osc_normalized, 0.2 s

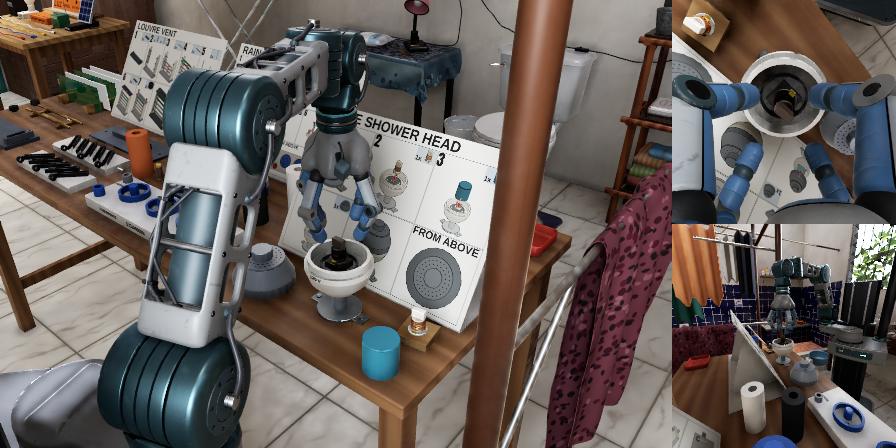R 442 -240 956, -1 0 -100, 49 87 0, 66, tips 0 -42 158, 42 0 157, 0 43 158, -43 0 158. Base. Camera -383 -409 1446, 84 18 -51, 20 -98 -2

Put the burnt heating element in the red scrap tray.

[0.008, 0.004, -0.004, 0.000, 0.000, 0.000, 0.19, 0.000, 0.000, 0.000, 0.000, 0.000, 0.000, 0.000, 0.000, 0.000, 0.000, 0.000, 0.000, 0.000, 0.000, 0.000]
